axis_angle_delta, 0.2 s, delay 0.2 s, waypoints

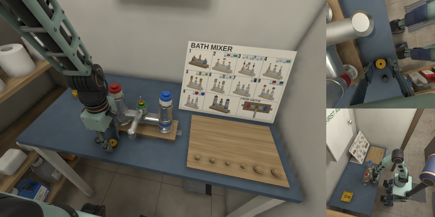R 338 25 30, -1 0 -100, -100 1 1, 46. Base. Camera 62 -217 528, 69 12 -71, 19 -98 2

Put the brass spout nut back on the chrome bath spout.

position: 0.0 0.0 -0.6; rotation: 0.06 -0.88 0.47 0.4; gripper: 4.7
base: 0.0 0.0 0.0
